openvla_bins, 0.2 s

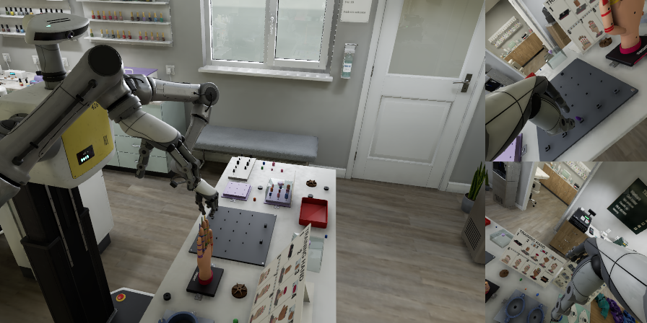R -159 29 716, -1 87 49, 97 13 -20, 104, tips 9 -10 133, 25 112 135, 7 113 135, -11 113 131. L -147 216 1408, -1 87 49, -94 -18 30, 6, tips 16 -35 135, 17 -67 135, 7 -47 80, -11 -43 71. Base. Camera 951, 1 -87 -49

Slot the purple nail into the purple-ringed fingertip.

128 128 128 128 128 128 255 128 128 128 128 128 128 128 128 128 128 128 128 128 133 129 128 129 129 15 128 128 128 128 128 128 128 128 128 128 128 128 128 128 128
